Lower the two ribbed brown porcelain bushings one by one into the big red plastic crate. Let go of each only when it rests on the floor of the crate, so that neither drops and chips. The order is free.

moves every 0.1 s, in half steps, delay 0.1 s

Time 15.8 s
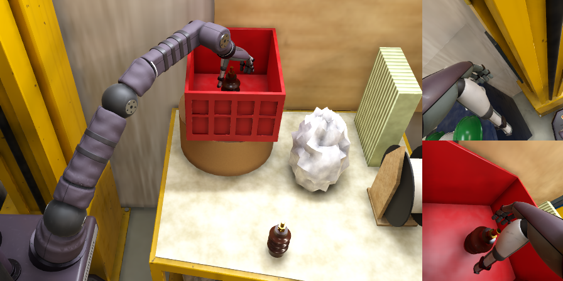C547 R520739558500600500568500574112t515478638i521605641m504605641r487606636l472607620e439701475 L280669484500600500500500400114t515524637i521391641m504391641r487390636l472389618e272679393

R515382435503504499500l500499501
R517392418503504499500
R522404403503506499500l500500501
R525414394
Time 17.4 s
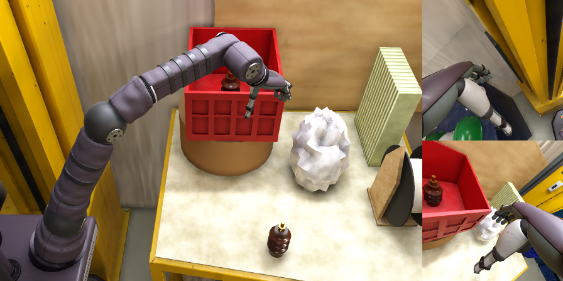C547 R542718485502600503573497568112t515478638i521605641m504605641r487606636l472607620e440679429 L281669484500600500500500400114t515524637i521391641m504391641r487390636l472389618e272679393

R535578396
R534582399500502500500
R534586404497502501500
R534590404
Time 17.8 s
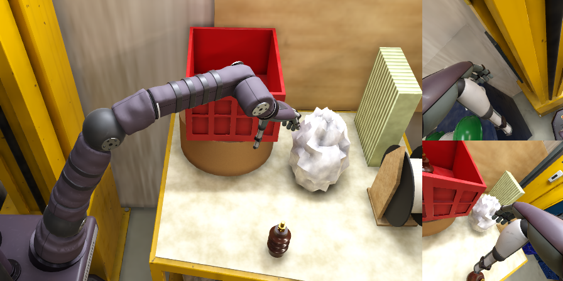C547 R548732468502600502574497567112t515478638i521605641m504605641r487606636l472607620e441678425 L281669484500600500500500400114t515524637i521391641m504391641r487390636l472389618e272679393

R535590406497502501500
R535590406
R534590408499502502500
R533592407
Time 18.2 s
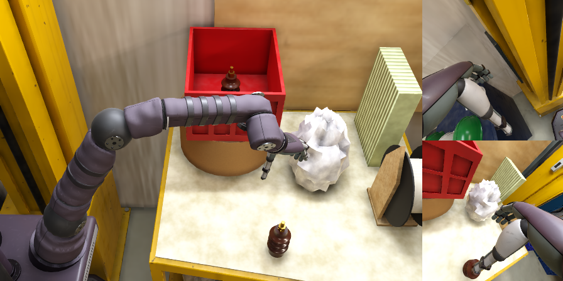C547 R554747452501600501575498566112t515478638i521605641m504605641r487606636l472607620e446682429 L281669484500600500500500400114t515524637i521391641m504391641r487390636l472389618e272679393

R532592409497502501500
R531592416
R526588428
R520580443
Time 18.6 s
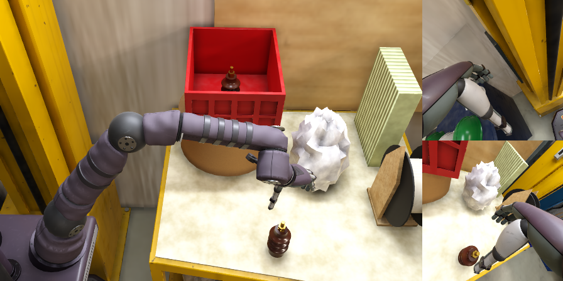C547 R560763438500600500575500566112t515478638i521605641m504605641r487606636l472607620e455688432 L281669484500600500500500400114t515524637i521391641m504391641r487390636l472389618e272679393

R510568465500500500500
R504554480
R500534494
R499516497
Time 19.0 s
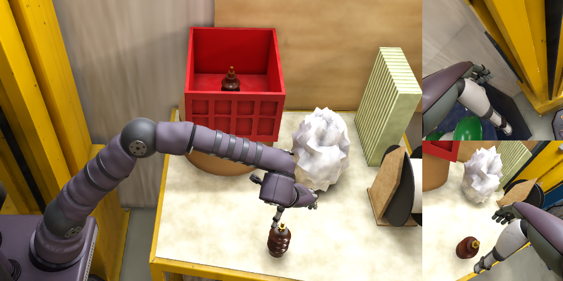C547 R561774433500600500575500566112t515478638i521605641m504605641r487606636l472607620e460692432 L281669484500600500500500400114t515524637i521391641m504391641r487390636l472389618e272679393

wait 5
R497496501
hold
R497496503
hold
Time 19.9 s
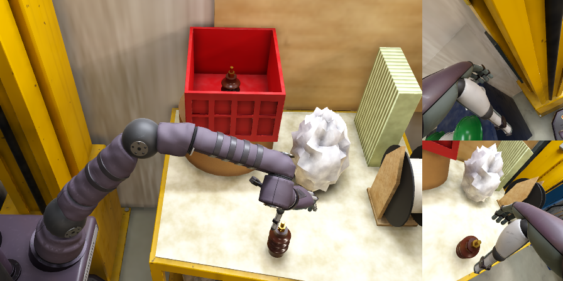C547 R561774433500600500575500566112t515478638i521605641m504605641r487606636l472607620e460692432 L281669484500600500500500400114t515524637i521391641m504391641r487390636l472389618e272679393

hold
hold
R494516500t500507502i500495500m500496500r500495500l500496500
R489534500t500509501l500495500e505506509
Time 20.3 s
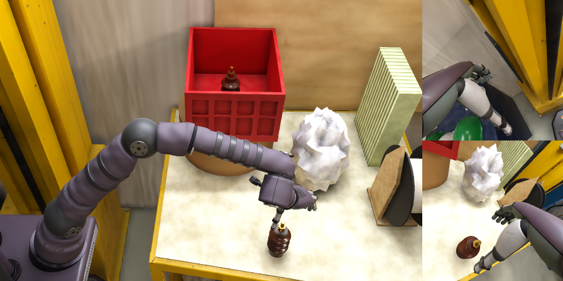C547 R561774433500600500575500566110t515479639i521604641m504605641r487605636l472606621e460692432 L281669484500600500500500400114t515524637i521391641m504391641r487390636l472389618e272679393

R484558497i500495500m500495500r500495500l500495500
R483572499t500505500i500495500m500495500r500495500l500496500
R485582500t500505500i500495500m500495500r500495500l500495500
R491586501t500506500i500495500m500495500r500495500l500495500
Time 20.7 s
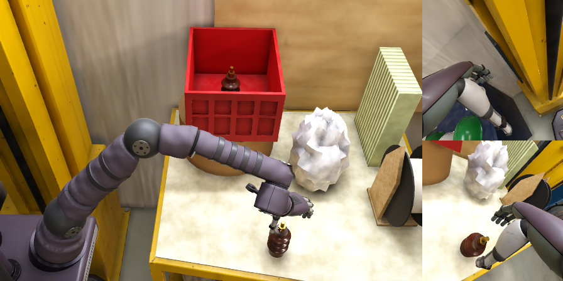C547 R559786433500600500575500566093t515489640i521597641m504598641r487598636l472599621e462694434 L281669484500600500500500400114t515524637i521391641m504391641r487390636l472389618e272678393

R494580498i500495500m500495500r500495500l500496500
R498570499t500504500i500495500m500495500r500495500l500495500
R498558499t500505500i500495500m500495500r500495500l500495500
R497548501t500505500i500495500m500495500r500495500l500495500
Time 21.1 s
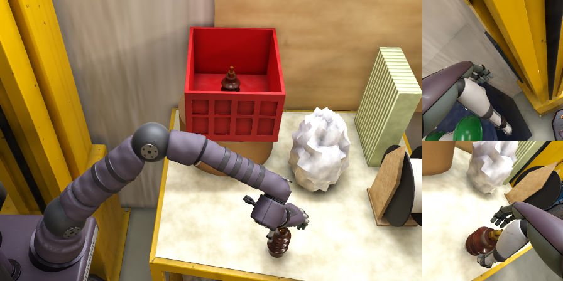C547 R559799433500600500575500566080t515496640i521591641m504592641r488592636l473592621e466699434 L281669484500600500500500400114t515524637i521391641m504391641r487390636l472389618e272678393

R496536498t500505500i500495500m500495500r500495500l500495500
R498526499t500505500i500495500m500495500r500495500l500495500
R497514501t500502500i500495500m500495500r500495500l500495500
Rt500499500i500495500m500495500r500495500l500495500
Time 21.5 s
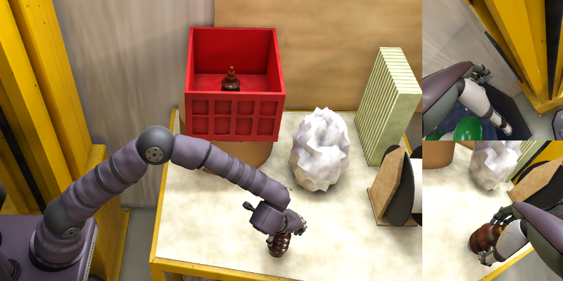C547 R558804433500600500575500566070t515500640i521585641m504586641r488585636l473586621e468701434 L281669484500600500500500400114t515524637i521391641m504391641r487390636l472389618e272678393

Ri500495500m500495500r500495500l500495500
R498498499i500495500m500495500r500495500l500495500
Ri500495500m500495500r500495500l500495500
Ri500499500m500495500r500495500l500495500
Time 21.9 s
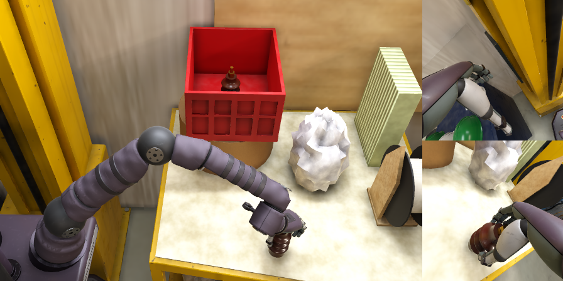C547 R558804433500600500575500566066t515498640i521579641m504580641r488579636l473579621e468701434 L281669484500600500500500400114t515524637i521391641m504391641r487390636l472389618e272678393

Rt500508500i500496499m500498499r500495500l500498500
Rt501525499i499488498m500494498r500497500
Rt502540495i499479495m500490497
Rt502543493i499476494m500487496
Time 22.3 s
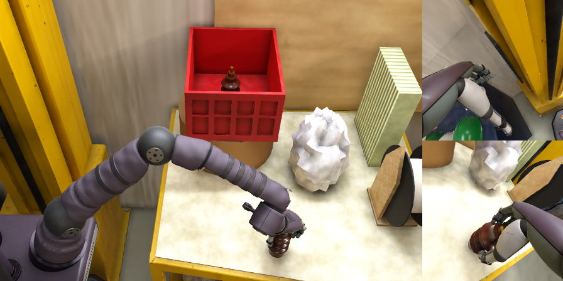C547 R558805433500600500575500566062t516503640i521579641m504580641r488575636l473577621e468701434 L281669484500600500500500400114t515524637i521391641m504391641r487390636l472389618e272678393

Rt502544492i499472493m501483496r500497500l500497500
Rt502543491r500496500l500496500
R497484501m501482496
R497462503t502543491r500494498
R496430509
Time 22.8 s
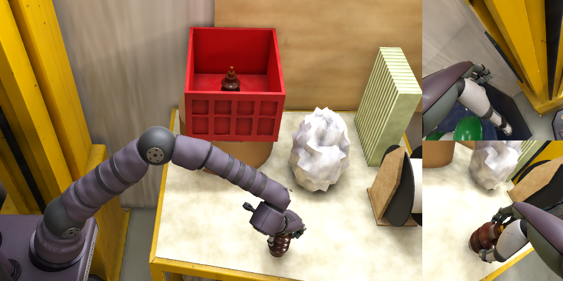C547 R558804433500600500575500566060t516504640i522580641m504580641r487573636l473574621e468701434 L281669484500600500500500400114t515524637i521391641m504391641r487390636l472389618e272679393

R494398519501502498500
R489378532
R485370546501504498500
R483368556503504499500
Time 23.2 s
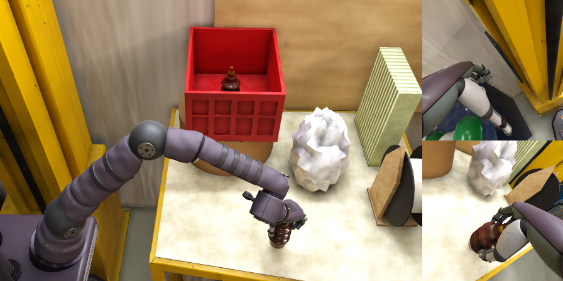C547 R557789436500600500576499565060t516504641i522579641m504580641r487571635l473573621e459692434 L281669484500600500500500400114t515524637i521391641m504391641r487390636l472389618e272679393

R482370562503506499500
R482372564503506497500
R480374568
R478376569503504497500
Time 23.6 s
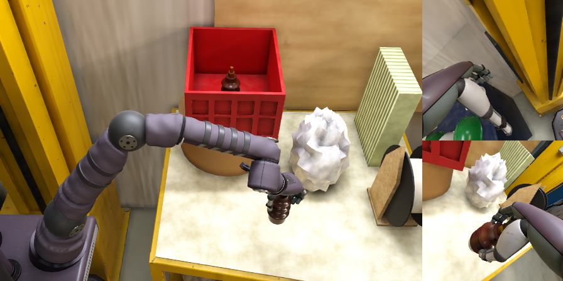C547 R555768447502600502578498563060t516504641i522579641m504580641r487571635l473573621e449684431 L281669484500600500500500400114t515524637i521391641m504391641r487390636l472389618e272678393

R478376569503504497500
R478376569503506497500
R478376569503506497500
R478376569503506497500
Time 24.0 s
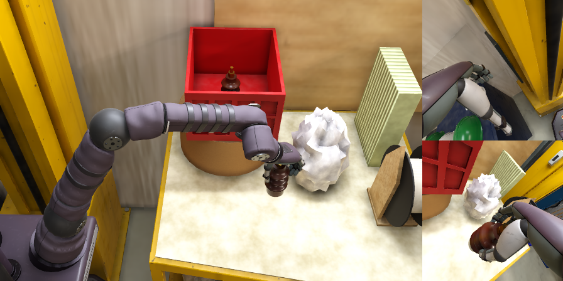C547 R551748459503600503579496561060t516504641i522579641m504580641r487571635l473573621e441678424 L281669484500600500500500400114t515524637i521391641m504391641r487390636l472389618e272678393

R475376570502506494500
R474376572502506494500
R473376573504506495500
R473378573504506495500t501543490i498471492r501497500
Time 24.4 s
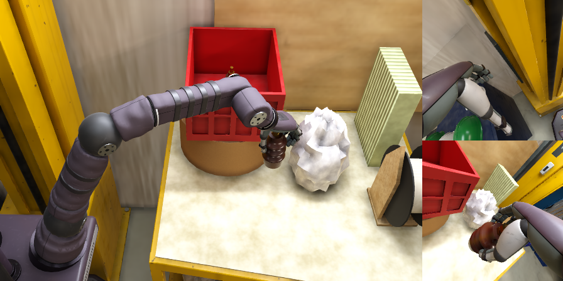C547 R548728471506600505581493558060t516504641i522579641m504580641r487571635l473573621e439677420 L281669484500600500500500400114t515524637i521391641m504391641r487390636l472389618e272678393

R470382576504506495500
R470390576504506495500
R468398576504506495500
R473412569502506494500
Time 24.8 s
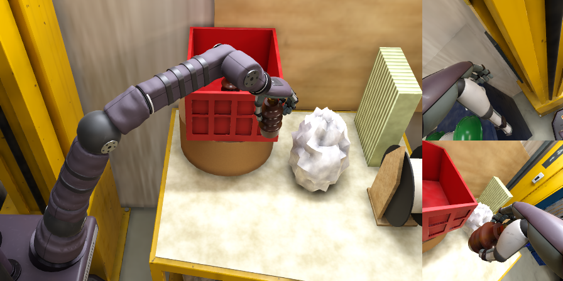C547 R544709484508599507583489555060t516504641i522579641m504580641r487571636l473573621e438677424 L281669484500600500500500400114t515524637i521391641m504391641r487390636l472389618e272678393

R474426561502506496500
R481448544502504496500
R487468525
hold
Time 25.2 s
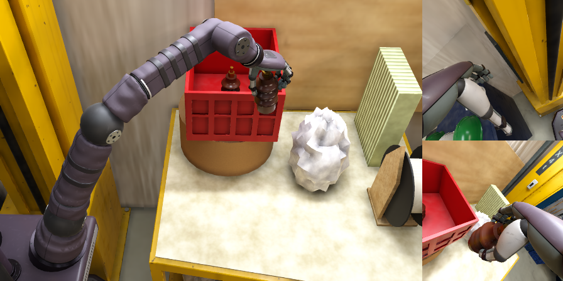C547 R540698494511599508584487552060t516504641i522579641m504580641r487571636l473573621e438678430 L281669484500600500500500400114t515524637i521391641m504391641r487390636l472389618e272678393

hold
hold
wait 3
R497496497t500543490m501482494r501496499
hold
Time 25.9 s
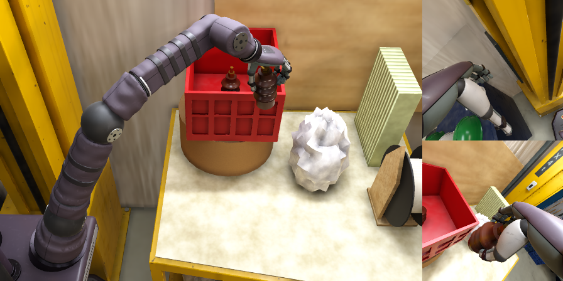C547 R540697494511599508584486552060t516504641i522579641m504580641r487571636l473573621e438678430 L281669484500600500500500400114t515524637i521391641m504391641r487390636l472389618e272678393

R497494497
hold
hold
hold
R491482516501502498500
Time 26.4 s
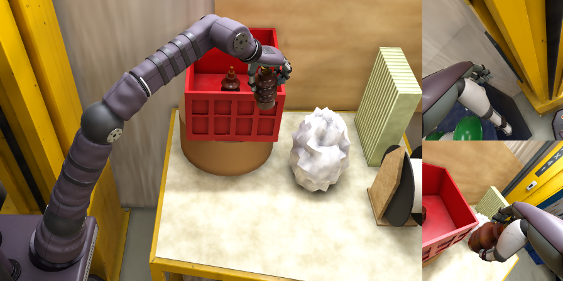C547 R540697494511599508584486552060t516504641i522579641m504580641r487571636l473573621e438678430 L281669484500600500500500400114t515524637i521391641m504391641r487390636l472389618e272678393

R484468537501504498500e496506540
R475454565502506496500e495514568
R470452587502506496500
R466464607502506494500
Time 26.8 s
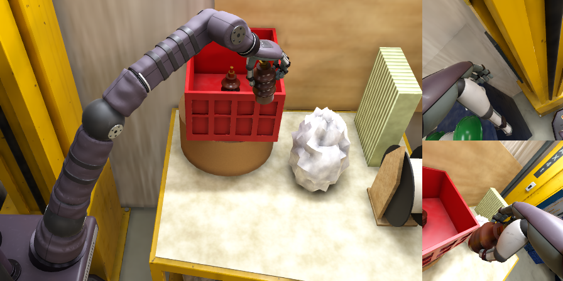C547 R538693501512599508585485550060t515504641i522579641m504580641r487571636l473573621e438680439 L281669484500600500500500400114t515524637i521391641m504391641r487390636l472389618e272679393

R467482619502508496500
R468512621502508496500
R471536616501510498500
R472566597500510500500
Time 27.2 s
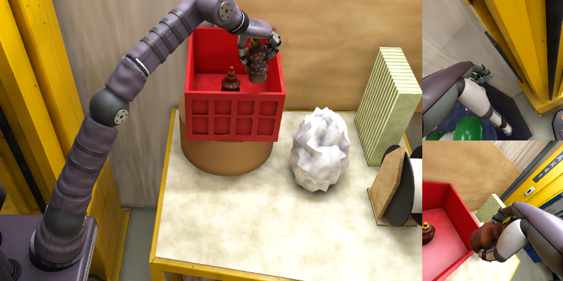C547 R533692521515599508587483546060t515504641i522579641m504580641r487571636l473573621e438686455 L281669484500600500500500400114t515524637i521391641m504391641r487390636l472389618e272679393

R474586578499512502500
R480606548497512503500
R485618526496512505500
R494624515493510510500
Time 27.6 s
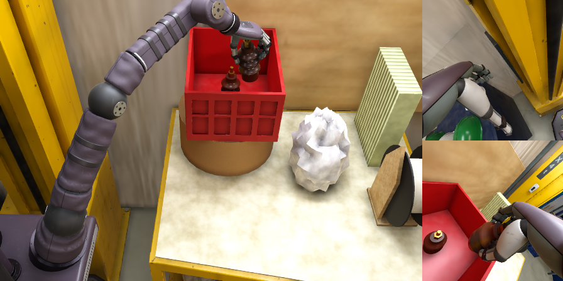C547 R529707534514599506590485540060t515504641i522579641m504580641r487571636l473573621e433686459 L281669484500600500500500400114t515524637i521391641m504391641r487390636l472389618e272679393

R502626512494508515500
R509624515495508517500
R512622514495506517500
R511610511496504514500
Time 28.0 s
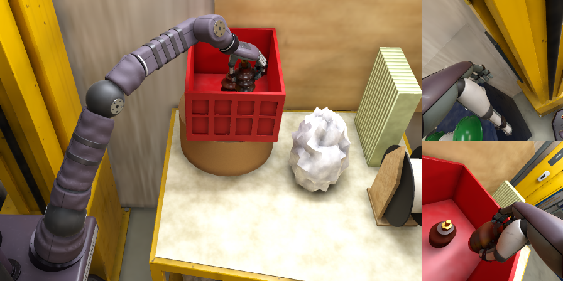C547 R530730536506600502593494536060t515504641i522579641m504580641r487571636l473573621e434690464 L281669484500600500500500400114t515524637i521391641m504391641r487390636l472389618e272679393

R508596508496502509500
R503578503
R500564500
R498546499
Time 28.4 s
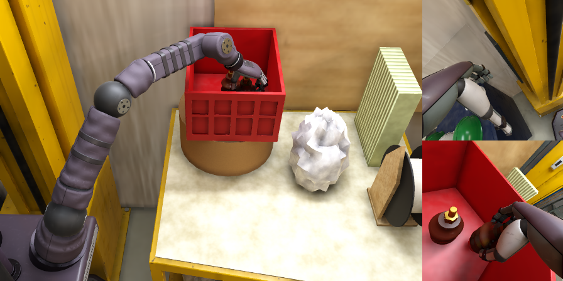C547 R531747538500600500594500535060t515504641i522579641m504580641r487571636l473573621e436693467 L281669484500600500500500400114t515524637i521391641m504391641r487390636l472389618e272679393

R497530497
R497514497
hold
hold
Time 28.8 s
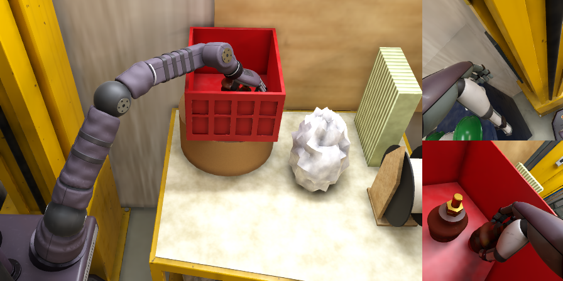C547 R531753538500600500594500535060t515504641i522579641m504580641r487571636l473573621e436693468 L281669484500600500500500400114t515524637i521391641m504391641r487390636l472389618e272679393

hold
hold
hold
hold
R499492497
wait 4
R496496498
R496500498
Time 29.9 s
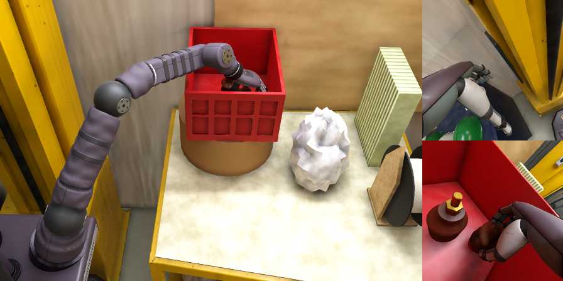C547 R531753538500600500594500535060t515504641i522579641m504580641r487571636l473573621e436693468 L281669484500600500500500400114t515524637i521391641m504391641r487390636l472389618e272679393

R496504498
R499504497
R499504497
R499506497
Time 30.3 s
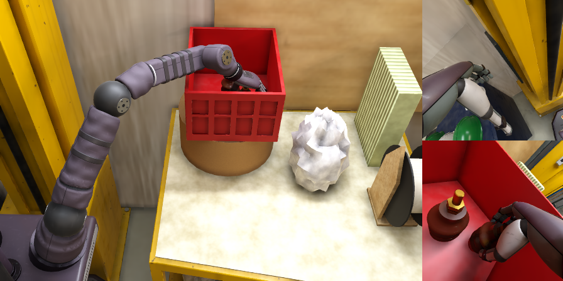C547 R531755538500600500594500535060t516504641i522579641m504580641r487571636l473573621e436693468 L281669484500600500500500400114t515524637i521391641m504391641r487390636l472389618e272679393

R497508497
R497512497
R497494497
hold
hold
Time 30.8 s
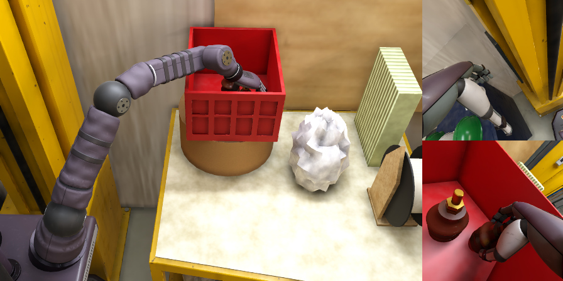C547 R531755538500600500594500535060t516504641i522580641m504580641r487571636l473573621e436694468 L281669484500600500500500400114t515524637i521391641m504391641r487390636l472389618e272679393

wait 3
R497498497t500526497i498482497m500489498r501498500
R497500497t500505500i500497500m500498500r500499500
Rt500498500i500502500m500502500r500502500l500502500
Rt500496500i500503500m500503500r500504500l500504500
Rt500491499i500507499m500507499r500512500l500512500
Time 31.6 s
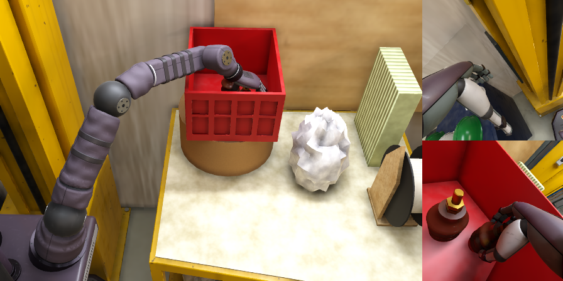C547 R531755538500600500594500535065t516502641i522582641m504582641r487573636l473574621e436693468 L281669484500600500500500400114t515524637i521391641m504391641r487390636l472389618e272679393

R498496499t500481498i499520499m500518499r501525499l500525500
R499476497m500518499r500520500l500523500
R499450497t500491500i499510500m500510500r500515499
R494418498m500502500l500505499
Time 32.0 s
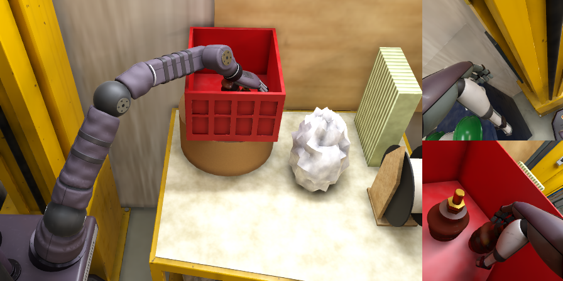C547 R531754538500600499594500535102t516483639i521601640m504600641r488596636l473600621e436693468 L280669484500600500500500400114t515524637i521391641m504391641r487390636l472389618e272679393

R490396498502500496500t500501501i500498500r500503500
R483382499502500494500i500499500l500501500
R475376498504500491500t500501500
R468374498505502489500
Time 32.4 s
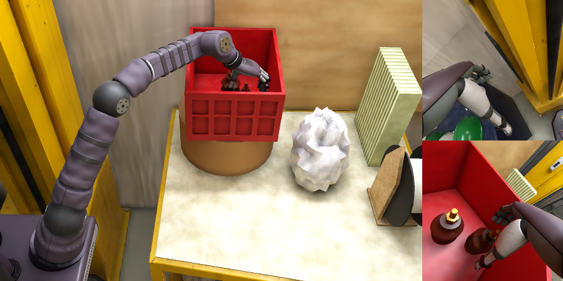C547 R529737538502600501594498534101t515484640i521599640m504600641r487600636l472603621e435691465 L280669484500600500500500400114t515524637i521391641m504391641r487390636l472389618e272679393

R461374499505500487500
R458374497504500484500
R453376498505500483500
R451376497506500481500
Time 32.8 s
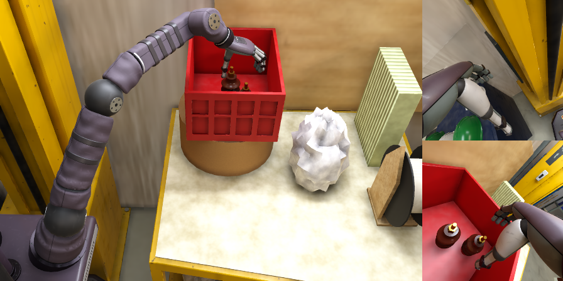C547 R524716539510599503593489534100t516484640i521599640m504600641r488600636l473603621e430686461 L280669484500600500500500400114t515524637i521391641m504391641r487390636l472389618e272679393

R451378497508500482500
R450378494507502483500
R450380494505502483500
R447380493505502483500
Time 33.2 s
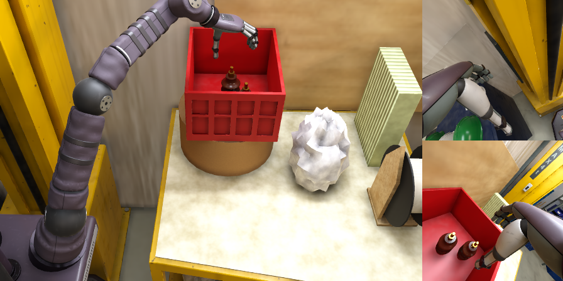C547 R516695538521598507592478533100t516484640i521599640m504600641r488600636l473603621e425682458 L280669484500600500500500400114t515524637i521391641m504391641r487390636l472389618e272679393

R449386487505500483500
R456410471504498491500
R472446453499498502500
R497506445496498516500
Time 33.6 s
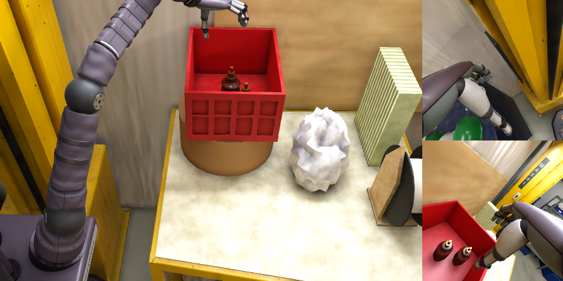C547 R508677536529595510590469532100t516484640i521599640m504600641r488600636l473603621e422680455 L280669484500600500500500400114t515524637i521391641m504391641r487390636l472389618e272679393

R521558444492500525500
R534584449490500528500
R538584457491500527500
R530564465493500523500
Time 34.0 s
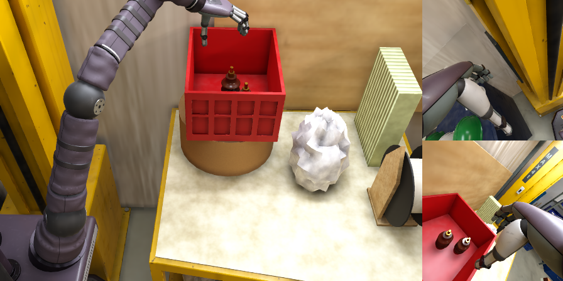C547 R511686527516598506593483534100t516484640i521599640m504600641r488600636l473603621e426679449 L280669484500600500500500400114t515524637i521391641m504391641r487390636l472389618e272679393

R522544473494500519500
R514522482
hold
R502500496499500502500
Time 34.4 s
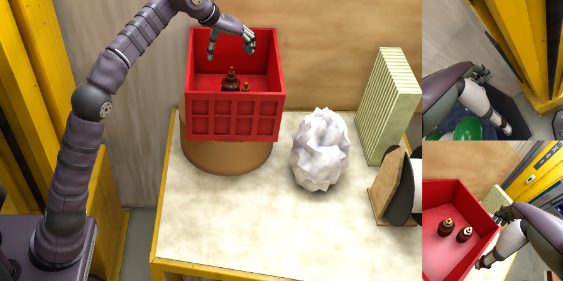C547 R514694523506600503594493534100t516484640i521599640m504600641r488600636l473603621e429680450 L280669484500600500500500400114t515524637i521391641m504391641r487390636l472389618e272679393

hold
hold
hold
hold
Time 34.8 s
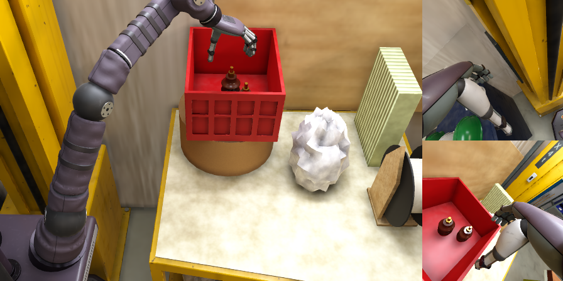C547 R514694523505600502594494534100t516484640i521599640m504600641r488600636l473603621e429680451 L280669484500600500500500400114t515524637i521391641m504391641r487390636l472389618e272679393

hold
hold
hold
hold
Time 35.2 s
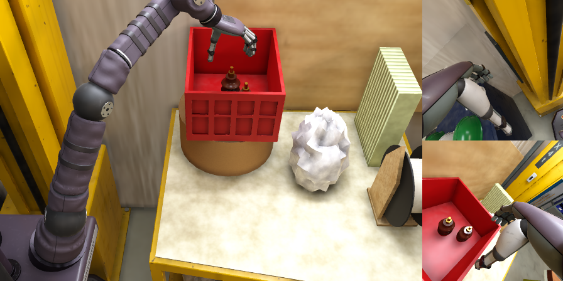C547 R514694523506600502594494534100t516484640i521599640m504600641r488600636l473603621e429680451 L280669484500600500500500400114t515524637i521391641m504391641r487390636l472389618e272679393

hold
hold
hold
hold
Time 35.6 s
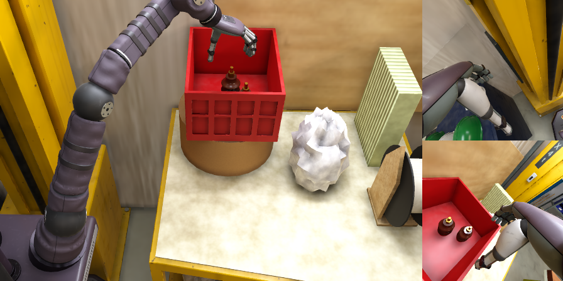C547 R514694523506600502594494534100t516484640i521599640m504600641r488600636l473603621e429680451 L280669484500600500500500400114t515524637i521391641m504391641r487390636l472389618e272679393

done
